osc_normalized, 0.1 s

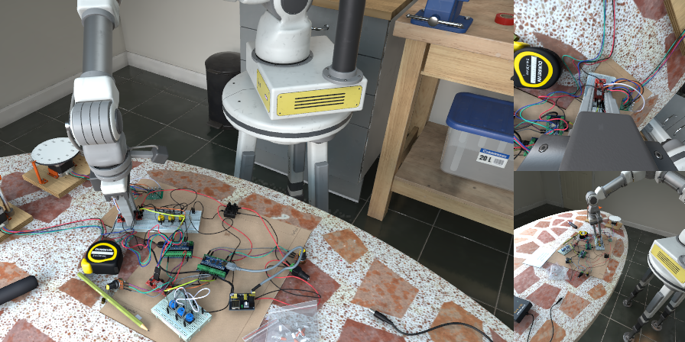R 405 319 27, -5 -20 -98, -7 -98 21, 19. Camera 313 984 625, -18 -77 -62, -97 22 1

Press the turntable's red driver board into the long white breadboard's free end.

[-0.006, 0.003, 0.000, -0.005, 0.006, -0.047, 1.00]
